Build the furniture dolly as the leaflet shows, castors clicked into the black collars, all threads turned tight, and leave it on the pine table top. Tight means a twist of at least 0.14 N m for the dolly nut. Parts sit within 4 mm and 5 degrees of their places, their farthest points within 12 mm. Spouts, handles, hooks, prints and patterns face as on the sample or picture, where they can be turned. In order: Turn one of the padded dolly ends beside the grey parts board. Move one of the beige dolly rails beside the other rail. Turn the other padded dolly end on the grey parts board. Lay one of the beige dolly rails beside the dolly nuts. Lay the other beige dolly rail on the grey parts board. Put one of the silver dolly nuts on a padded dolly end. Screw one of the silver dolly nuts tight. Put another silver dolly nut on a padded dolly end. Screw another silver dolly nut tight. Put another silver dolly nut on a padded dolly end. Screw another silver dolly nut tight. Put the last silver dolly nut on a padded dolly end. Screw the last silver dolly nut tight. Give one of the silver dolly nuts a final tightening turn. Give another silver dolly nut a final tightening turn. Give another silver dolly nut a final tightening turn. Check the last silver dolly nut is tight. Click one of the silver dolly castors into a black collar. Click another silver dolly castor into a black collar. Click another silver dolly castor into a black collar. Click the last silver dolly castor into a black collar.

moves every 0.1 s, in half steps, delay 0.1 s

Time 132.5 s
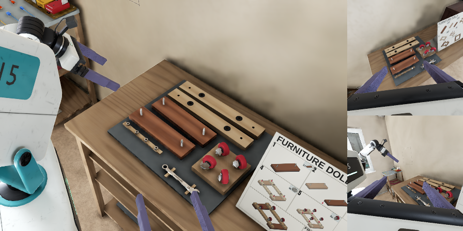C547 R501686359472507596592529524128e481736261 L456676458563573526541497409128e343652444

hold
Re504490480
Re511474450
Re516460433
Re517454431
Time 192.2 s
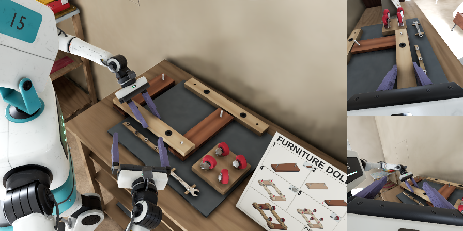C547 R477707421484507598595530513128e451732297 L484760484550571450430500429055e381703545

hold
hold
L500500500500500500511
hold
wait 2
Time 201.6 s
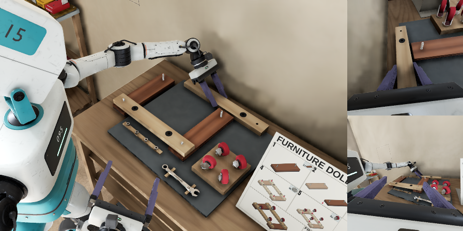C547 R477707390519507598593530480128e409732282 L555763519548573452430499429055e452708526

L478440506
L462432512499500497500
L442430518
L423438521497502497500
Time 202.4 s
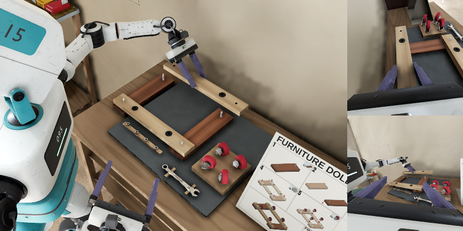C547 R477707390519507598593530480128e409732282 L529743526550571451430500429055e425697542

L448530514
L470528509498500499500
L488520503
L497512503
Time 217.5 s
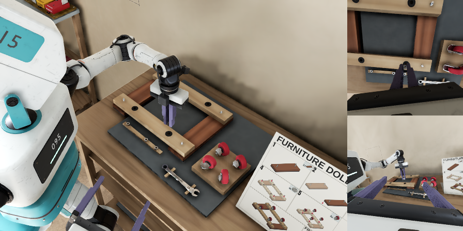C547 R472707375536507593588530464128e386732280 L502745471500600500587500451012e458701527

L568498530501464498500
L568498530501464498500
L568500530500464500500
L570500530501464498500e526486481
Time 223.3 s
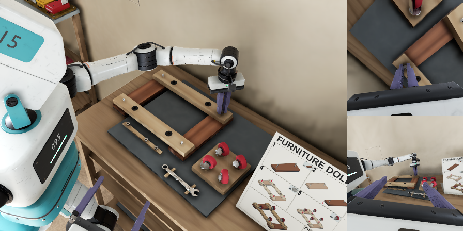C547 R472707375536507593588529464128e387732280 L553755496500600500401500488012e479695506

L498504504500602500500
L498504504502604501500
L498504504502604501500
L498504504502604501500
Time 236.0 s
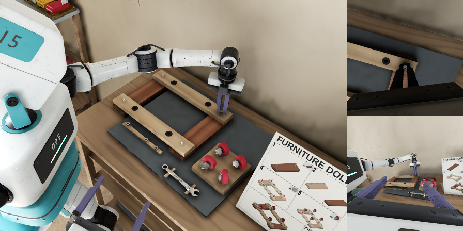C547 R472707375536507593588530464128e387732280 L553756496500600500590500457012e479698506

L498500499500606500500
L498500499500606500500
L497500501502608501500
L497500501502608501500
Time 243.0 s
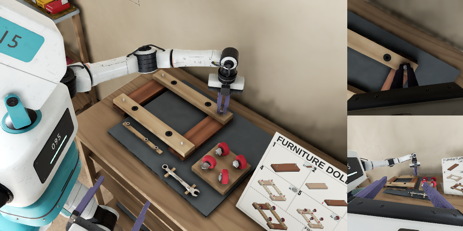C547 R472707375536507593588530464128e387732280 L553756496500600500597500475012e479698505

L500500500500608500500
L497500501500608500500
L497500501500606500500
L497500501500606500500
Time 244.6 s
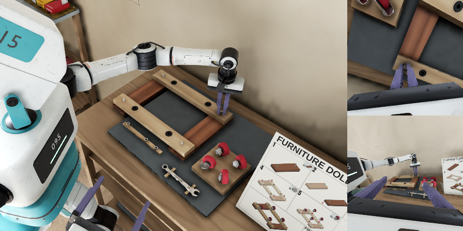C547 R472707375536507593588530464128e387732280 L553756496500600500405500533012e478695506

L499500502502608501500
L499500502502606501500
L499500502500606500500
L499500502500600500510
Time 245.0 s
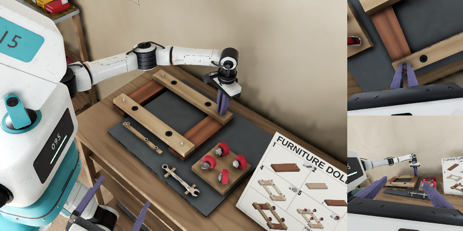C547 R472707375536507593588530464128e387732280 L553756496500600500458500591012e478695507

L499500502502562501509
L499500502502522501500
hold
hold
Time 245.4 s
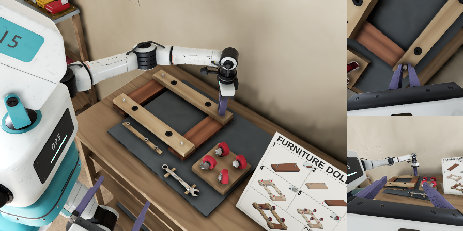C547 R472707375536507593588530464128e387732280 L553756496500600500495500600021e478695507

hold
L501500498500492500500
L501500498500456500500
L500500500500416500500
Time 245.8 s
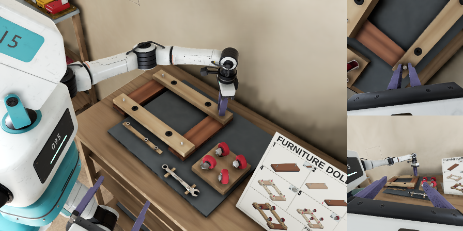C547 R472707375536507593588529464128e387732280 L553756496500600500488500599021e478695507

L500500500500396500500
L500500500498392499500
L500500500498394499500
L500500500500394500500
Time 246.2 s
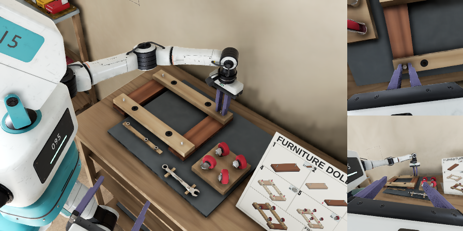C547 R472707375536507593588529464128e387732280 L553756496500600500423500563021e478695506

L501500498500394500500
L501500498500394500500
L500500500500392500500
L500500500500392500500
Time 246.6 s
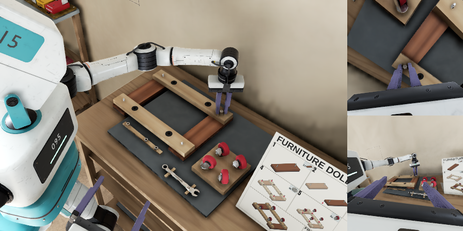C547 R472707375536507593588529464128e387732280 L553756496500600500401500489021e479696506

L500500500500394500500
L500500500500394500500
L500500500500394500500
L500500500500394500500
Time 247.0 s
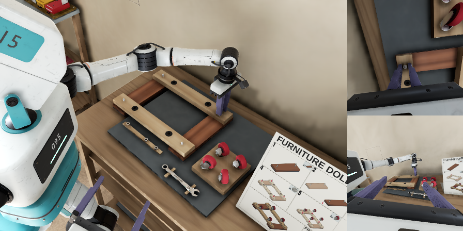C547 R472707375536507593588529464128e387732280 L553756496500600500439500420021e479696506

L500500500502392501500
L500500500502392501500
L498500499501394498500
L500500500501394498500
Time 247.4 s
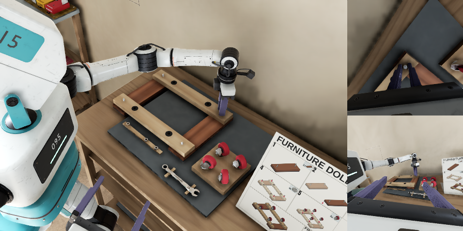C547 R472707375536507593588530464128e387732280 L553756496500600500516500401021e479697506

L500500500500392500500
L500500500500392500500
L500500500500394500500
L500500500500394500500
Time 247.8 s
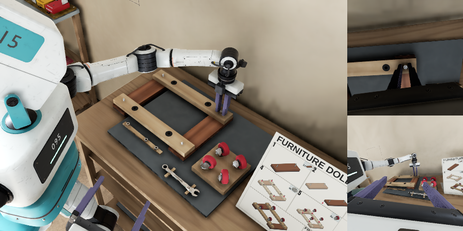C547 R472707375536507593588530464128e387732280 L552756496500600500582500443021e479698506

L500500500500394500500
L500502500500394500500
L500500500500392500500
L500500500500400500500
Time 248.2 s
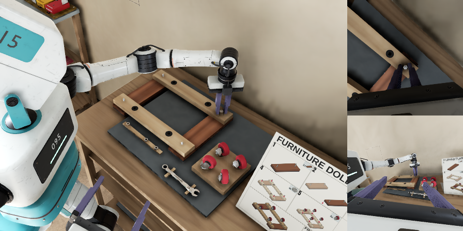C547 R472707375536507593588529464128e387732280 L553756496500600500598500519021e479698506

L500500500500438500500
L500500500500478500500
hold
L500500500500500500495
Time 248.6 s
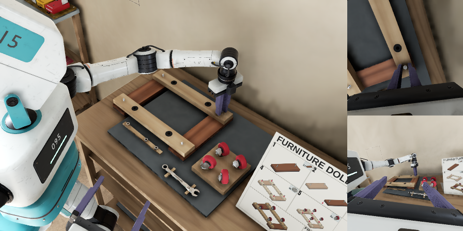C547 R472707375536507593588529464128e387732280 L553756496500600500584500555021e479699506

hold
hold
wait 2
L500500500500500500495
hold
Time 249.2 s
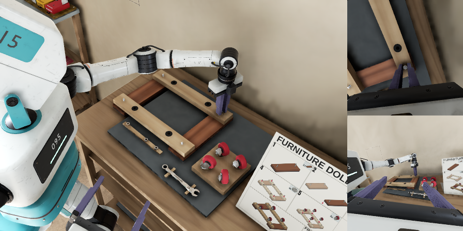C547 R472707375536507593588529464128e387732280 L553756496500600500584500555016e479699506

L500500500500502500496
hold
L500500500500500500500
hold
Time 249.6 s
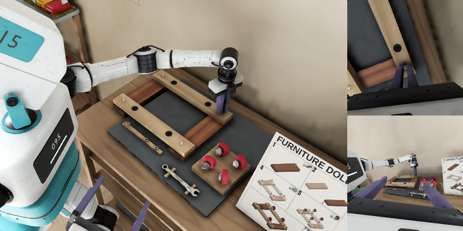C547 R472707375536507593588529464128e387732280 L553756496500600500584500554012e479699505

hold
L498500499500544500500
L498500499500588500500
L498500499500604500500
L498500499499606502500
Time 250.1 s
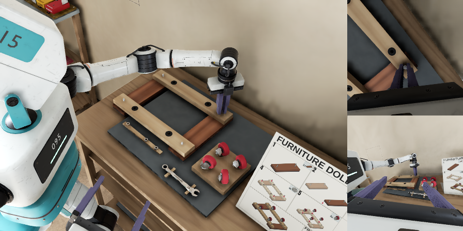C547 R472707375536507593588530464128e387732280 L553756496500600500599500515012e479699506

L496500498501606503500
L496500498500606500500
L496500498500606500500
L496500498499606502500
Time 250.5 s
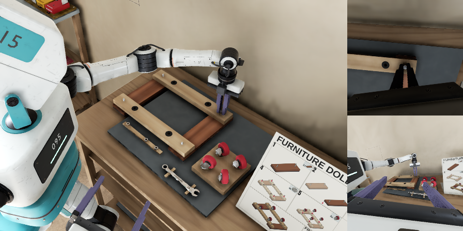C547 R472707375536507593588530464128e387732280 L553756496501600500580500440012e479698506

L496500500501606503500
L496500500500606500500
L496500500500606500500
L496500500501606503500
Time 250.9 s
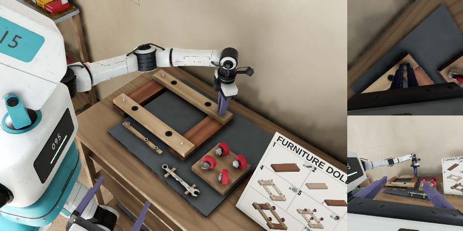C547 R472707375536507593588530464128e387732280 L553756496501600500514500401012e478697506

L496500500501606503500
L496500500501604503500
L495500502499604502500
L495500502499606502500
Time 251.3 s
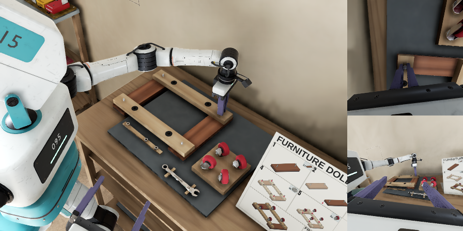C547 R472707375536507593588530464128e387732280 L553756496500600500439500420012e478696506

L495500502502606501500
L495500502502606501500
L497500503501606503500
L497500503501606503500
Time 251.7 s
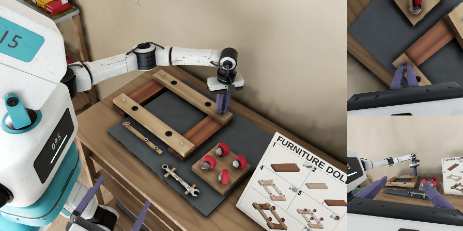C547 R472707375536507593588530464128e387732280 L553756496501600500401501488012e478696507

L497500503502606501500
L497500503502598501500
L497500503501560503500
L497500503501522503500
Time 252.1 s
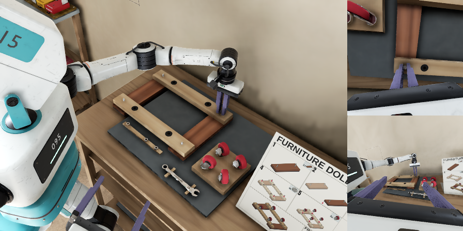C547 R472707375536507593588530464128e387732280 L552756496501600500418501557012e478695507

hold
hold
L497500503500538500500
L497500503500576500500
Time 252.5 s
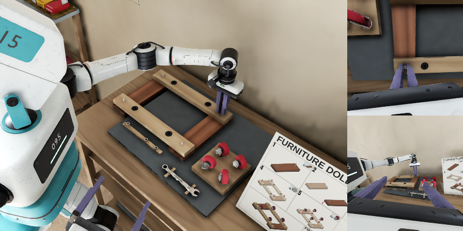C547 R472707375536507593588530464128e387732280 L552756496500600500423500564012e478695507

L497500503502590501500
L497500501501586503500
L497500501501554503500
L497500501502520501500
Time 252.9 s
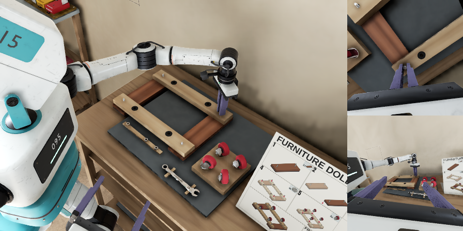C547 R472707375536507593588530464128e387732280 L552756496500600500474500597012e478695507

hold
hold
L499502502501518503500
L499502502501534503510
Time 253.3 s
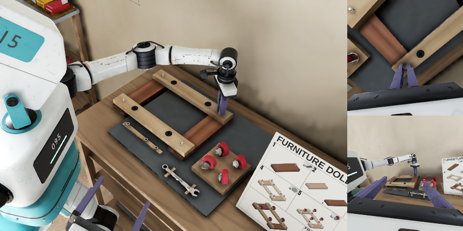C547 R472707375536507593588529464128e387732280 L552756496500600500480500598012e478695507

L499502502502524501509
L497500501500508500500
hold
L501502498
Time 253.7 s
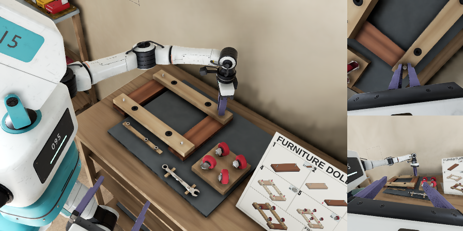C547 R472707375536507593588529464128e387732280 L552756497500600499494501600021e478695508

hold
L501502498502494501500
L501502498502456501500
L503502499500414500500
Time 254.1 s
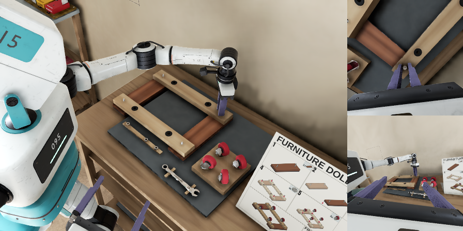C547 R472707375536507593588529464128e387732280 L552756496500600500488500599021e478695507

L502502501500396500500
L499500502500394500500
L500500500501392498500
L500500500501392498500
